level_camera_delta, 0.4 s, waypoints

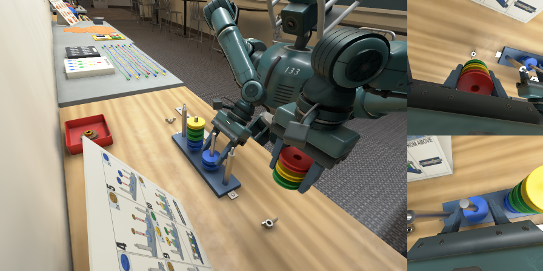R 52 381 417, -48 82 -31, -54 0 84, 59. L 179 260 242, 1 100 0, -54 1 84, 56. Base. Camera 445, 4 60 80, 100 -7 0

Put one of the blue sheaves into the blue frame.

R500496500501501499513 L500499500500500502490 B500500500
